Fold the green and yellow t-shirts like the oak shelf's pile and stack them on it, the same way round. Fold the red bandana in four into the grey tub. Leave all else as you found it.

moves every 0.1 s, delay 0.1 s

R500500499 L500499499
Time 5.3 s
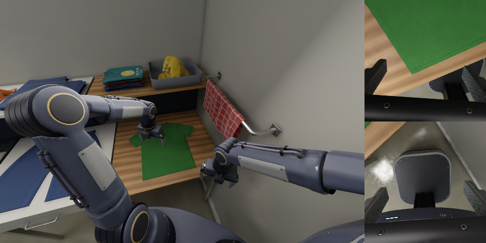C544 R536642305500600500595500469110e572534257 L462642357500600500595500469110e438538297 E518544

B501501504
B504505514
R500499499 B509510529
B513515544
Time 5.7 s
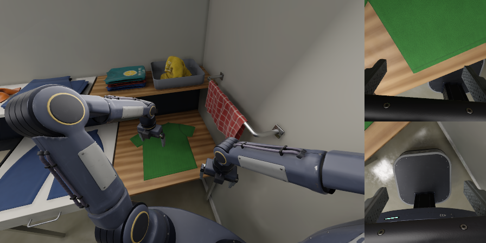C544 R535642306500600500595500469110e572534258 L461642357500600500595500469110e437538298 E518544

B517519556
B520522567
B521525573
B521526576
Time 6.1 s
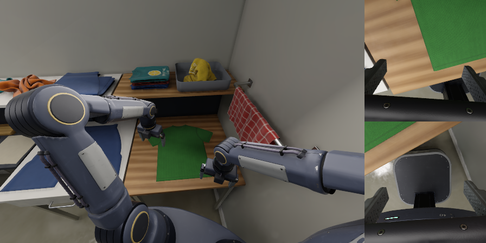C544 R536642305500600500595500469110e574534254 L461642357500600500595500469110e440538298 E518544

B522527577
B521525575
B520523569
B517520558
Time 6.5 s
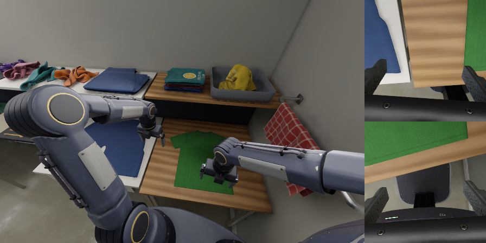C544 R536642305500600500595500470110e574534254 L461642356500600500595500469110e440538297 E518544

B514516548
B510512535
B506506520
hold
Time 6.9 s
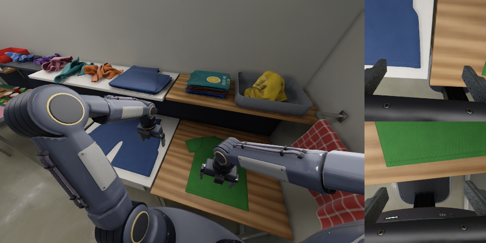C544 R536642305500600500595500469110e573534257 L462642356500600500595500469110e438538297 E518544

hold
hold
hold
hold
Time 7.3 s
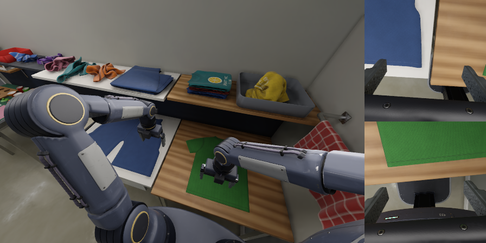C544 R536642305500600500595500469110e572534257 L461642357500600500595500469110e438538297 E518544

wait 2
E493500
E471499
E443498
E421497
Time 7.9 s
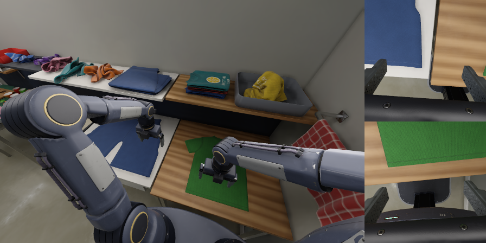C544 R535642306500600500596500471110e572534258 L460642356500600500596500471110e437538297 E517544

E419497
E440497
hold
hold
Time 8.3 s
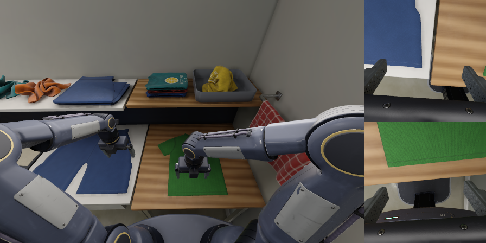C544 R508642313500600500600500503110e559534279 L421643336500600500600500503110e419538273 E498544

hold
hold
hold
hold
R497506517503500500493 L502503490500500500493
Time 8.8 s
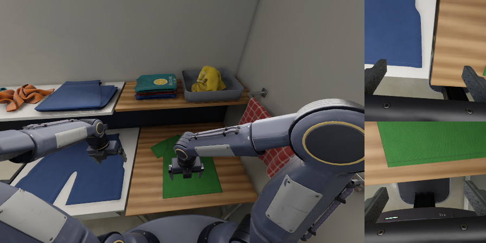C543 R504643313500600500600500508110e557534282 L416643332500600500600500508110e417538268 E495543

R493512535505500500486 L504506482500500500486
R490515542506500501500 L505509478
R488515541506500501479 L507509479500500500479
R487515540507500501500 L509509479
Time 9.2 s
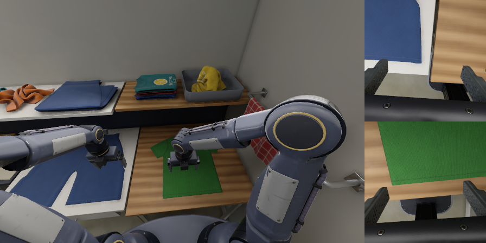C543 R501647327500600506600500508100e551536289 L418646326500600500600500508099e417538265 E495543

R487515539507500501489 L511510481500500500490
R486515537507500501500 L512511482
R485514535506500500493 L513511484500500500493
R484513534507500501500 L514511485
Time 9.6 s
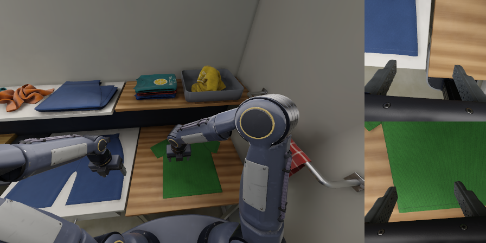C543 R496653341499599514600500508082e542542298 L421650319500600500600500508082e417537262 E495543

R484514532507500501493 L515511486500500500493
R483514531507500501500 L516512488
R483513528506500501493 L516512490500500500493
R483513527506500501500 L516513492
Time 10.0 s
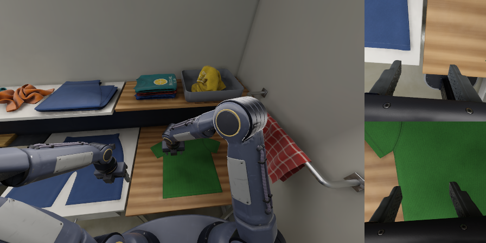C543 R488660356498597524600500508062e533548305 L428655313500600500600500508062e418537263 E495543

R482513525506500501496 L518513494500500500495
R480513523506500500500 L520513496
R479512521504500500497 L523513497500500500496
R476511520503500501500 L529513498
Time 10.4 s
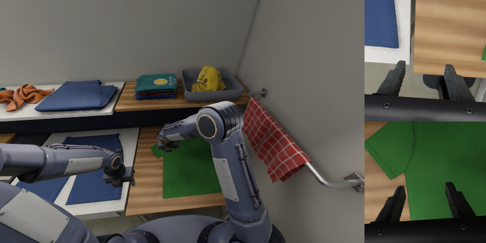C543 R480666367498595531600500508054e524555310 L435661311500600500600500508052e419537269 E495543

R473511520502500501496 L536514499500500500495
R470510519502500500500 L542514501
R469510518502500500497 L543515501501500500496
R469510516503499501500 L544516501
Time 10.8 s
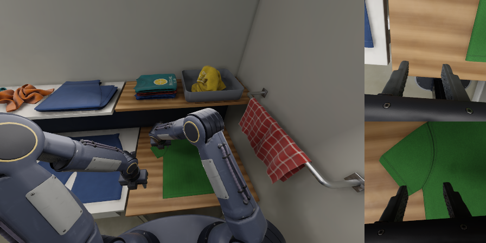C543 R468671375498594533600500508047e515564314 L450667311500600500600500508043e426539280 E495543

R469511515503499501496 L545517500500500500496
R473512512 L540518501
R475515511502500500500 L536520501500500499497
R481518509 L529523501
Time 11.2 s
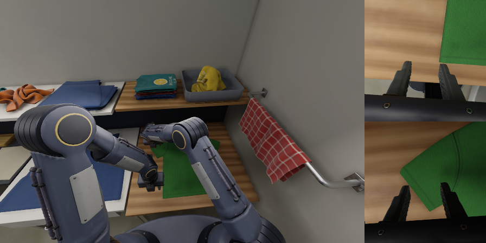C543 R456676381497593536600500508043e507575317 L467675312499600500600501508036e442543292 E495543

R485521506 L523526501
R489528504501500501500 L517532500
R492532503 L511534500
R496522501 L506523500
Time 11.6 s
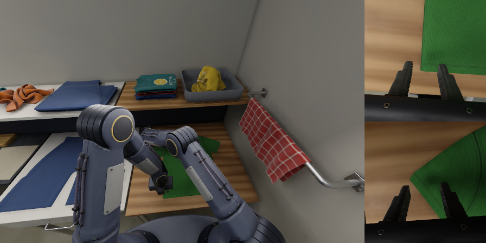C543 R450686384497593537600500508043e500587318 L476687312500600500600500508036e458551302 E495543

R499508500
hold
hold
hold
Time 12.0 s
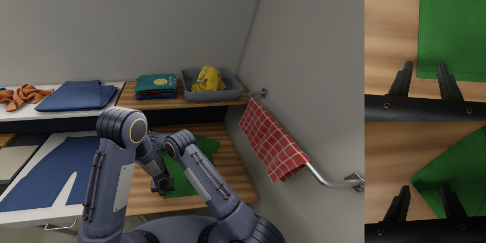C543 R449690385497593537600500508043e499592319 L477691313500600500600500508036e464555306 E495543

hold
R501498499
R501498498 L501499498
hold
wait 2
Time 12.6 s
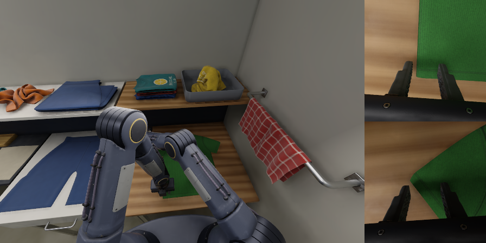C543 R449690384497593537600500508043e499591319 L477691312500600500600500508036e464555305 E495543

R499500500
R498501500 L501501499
R497502500 L501502499
R499502500 L500502500
R500502500 L500502500
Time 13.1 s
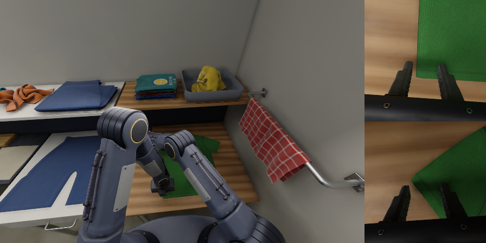C543 R448691384497593537600500508043e498592319 L477691312500600500600500508036e465556306 E495543

R501502500 L500502499
R500502501 L501502499
R500502501 L501502499
R500502500 L500502499
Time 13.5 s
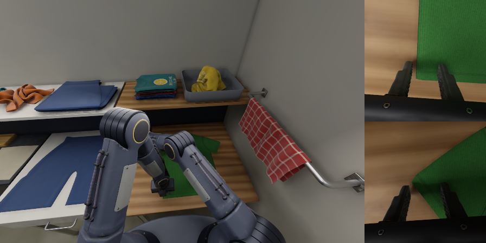C543 R448692385497593537600500508043e498594319 L477692312500600500600500508036e466556306 E495543

R500502500 L500502499
R500502500
R501502501 L501502500
hold
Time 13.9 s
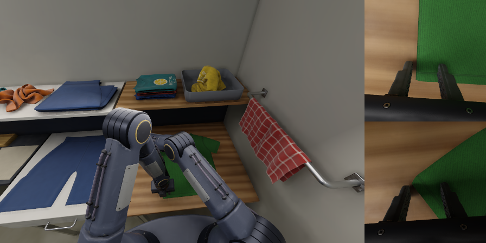C543 R448693385497593537600500508043e498595319 L477693312500600500600500508036e467557307 E495543

R501501499
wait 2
R501501499 L500500499
R501502499 L500501499
L500502499
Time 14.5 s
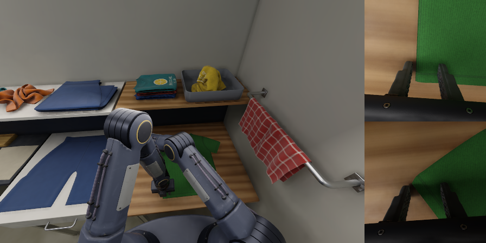C543 R448693386497593537600500508043e498595320 L477694312500600500600500508036e467558307 E495543

R501502500 L501502499
L501502499
L500502499
L500502499
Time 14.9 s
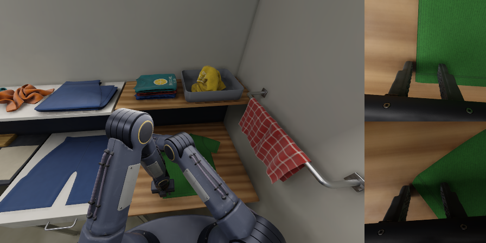C543 R448694386497593537600500508043e498596320 L477694313500600500600500508036e468558308 E495543

R500503499
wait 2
R501502499500500500493 L501501499500500501496
R502502499 L502502499
R503502499500500501488 L502502499500500501491
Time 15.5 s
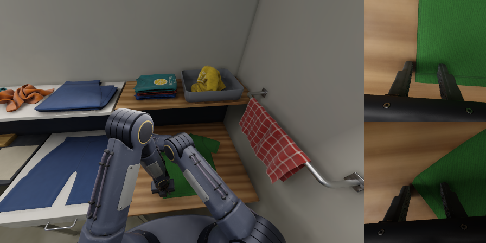C543 R448694386498593538600499508043e498596320 L477694313500600500600500508036e468558308 E495543

R503502499500500501500 L503501499
R503502499500500500495 L501501499500500501496
R503503499 L502502499
R503503499500500501494 L502502499500500500495
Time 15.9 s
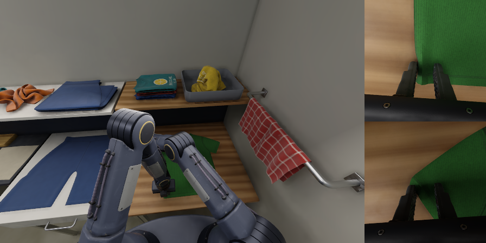C543 R449694386497593538600499508026e498595320 L478694313500600500600500508023e469558307 E495543

R504502499 L503502499
R503503499499500500495 L502501499500500500495
R503503499 L502502499
R503503499500500500495 L501502499500500501497
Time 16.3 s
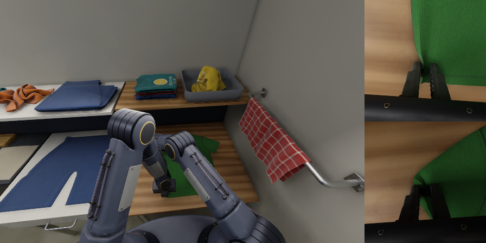C543 R450694386497593538600500508015e498595320 L479694313501600501600499508013e469558307 E495543

R504503499 L502502499
R504503499500500500497 L502502499499500501497
R504502499 L503501499
R503503499499500500495 L502502499500500500500
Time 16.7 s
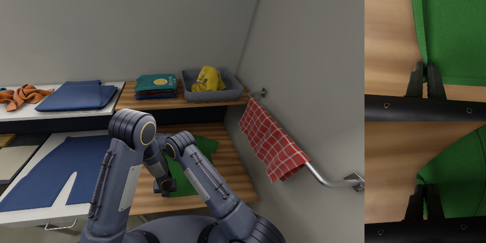C543 R450694387497592538600500508005e499594320 L479694313500600500600500508006e469558307 E495543

R504503499 L502502499500500500495
L502501499
hold
L501502499
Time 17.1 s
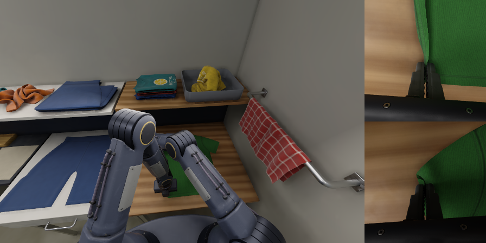C543 R451694387497593538600500508002e499594320 L480694313500600500600500508003e469558307 E495543

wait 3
R505491499500500502500 L502498499500500502500
R508480500499500505500 L503494499500500504500
R510472500499501507500 L504491499500500505500
R511472500499501506500 L504490499500500505500
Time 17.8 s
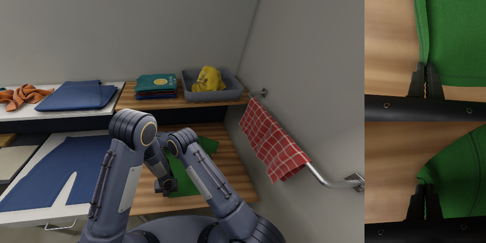C543 R453690386494593537600503508002e502589321 L480693313497600500600503508003e471557306 E495543

R512475500500500506500 L505491499499500505500
R514478500500500506500 L505492499499500505500
R518479500500500505500 L506492500500500505500
R520480501499500505500 L507492500500500505500
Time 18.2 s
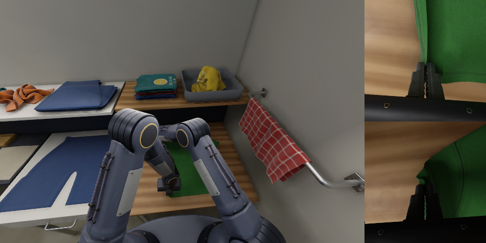C543 R458680387486592537599512508002e511578321 L482690313490600499599510508003e472555303 E495543

R523482501499500505500 L508493500500500505500
R524485501499500505500 L509494500500500504500
R524487501500500505500 L509495500500500504500
R525489501500500505500 L508495499499500504500
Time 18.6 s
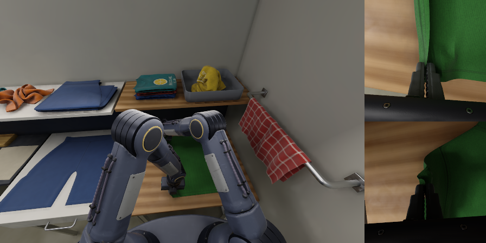C543 R467672387480591536598519508002e522570322 L485687313484599499598516508003e475554300 E495543

R526490501499500505500 L509495499499500504500
R527491501499500505500 L509496499500500504500
R527493502500500505500 L509497500500500504500
R527495501500500505500 L509497500500501504500
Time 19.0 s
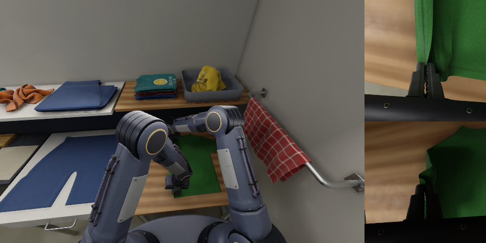C543 R476669388474590535597525508002e534566323 L488685313479598498597521508003e478555299 E495543

R527497501499500504500 L509498500500500504500
R527499501499500504500 L510499500500500504500
R527502501500500505500 L510500500499500504500
R527503502500500505500 L509500500499500504500
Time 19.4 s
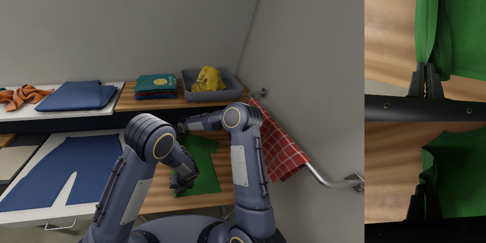C543 R488667389468588535594532507002e547565324 L493684313473596498596527508003e483556298 E495543

R526504501500500505500 L508500500500500504500
R526505501499500505500 L508500500500500504500
R526506501499500505500 L508501500500500504500
R525508502500500505500 L508502500500500505500
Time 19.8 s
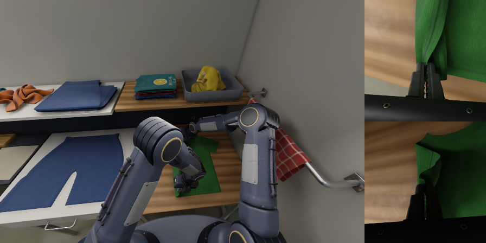C543 R500669390461586534592539507002e561568324 L496685314467594497594533507003e487559298 E495543

R523512501500500505500 L508503500500500505500
R522515500500500506500 L508504499500500505500
R520518500499501506500 L506505499500500504500
R500496500501499501500 L501498499500500499500 B500499500
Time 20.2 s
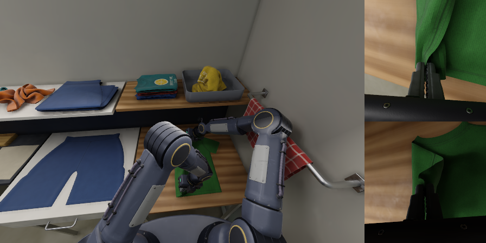C543 R508672391457583534590544507002e574573325 L501686314461592497592539507003e494563297 E495543

hold
hold
hold
hold
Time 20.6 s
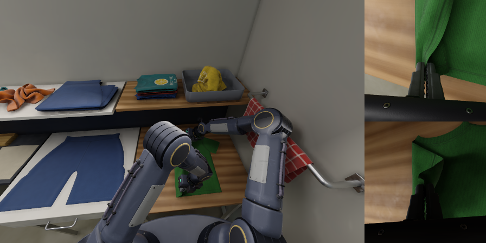C543 R507671391456583535589544509002e574573325 L500685314462592497592538507003e492562297 E495543

hold
hold
hold
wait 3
Re495498501
